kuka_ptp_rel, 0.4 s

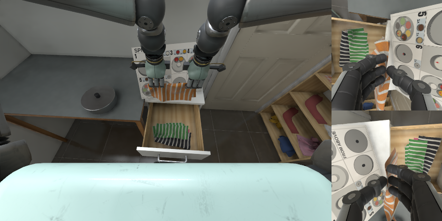R joints 129 29 -114 120 -69 12 -1, 508 -121 1002, 27 0 -96, -96 1 -27, 0, tips 0 -8 144, 23 9 147, 0 9 146, -23 9 147. L joints 128 16 -112 110 -68 15 3, 516 40 1000, 25 1 -97, 97 -1 25, 0, tips 0 8 144, 23 -9 146, 0 -8 145, -23 -10 146. Torso joints 662. Base. Head 0 58. Camera 124 1 1373, 53 0 -85, 0 -100 0

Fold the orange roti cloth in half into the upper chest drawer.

R: PTP_REL {A1 -0.01, A2 -0.10, A3 0.02, A4 -0.06, A5 -0.01, A6 0.02, A7 0.04}
L: PTP_REL {A1 -0.01, A2 0.09, A3 -0.02, A4 0.04, A5 0.02, A6 -0.02, A7 -0.04}
